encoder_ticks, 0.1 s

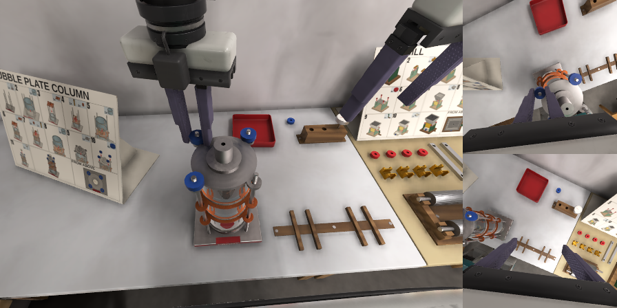R joints 123 62 -93 112 110 -102 37, 403 -279 318, 13 4 -99, 26 -96 0, 120. L joints 122 19 -101 99 120 -86 61, 397 39 269, 0 0 -100, -25 -97 0, 27. Torso joints 379. Base. Head -4 51. Camera 146 -5 522, 63 -4 -78, -7 -100 0
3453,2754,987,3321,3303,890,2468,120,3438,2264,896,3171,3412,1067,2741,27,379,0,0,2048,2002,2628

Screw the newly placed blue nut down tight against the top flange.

3453,2754,987,3321,3303,890,2468,120,3407,2270,933,3173,3385,1042,2495,15,379,0,0,2048,2002,2628
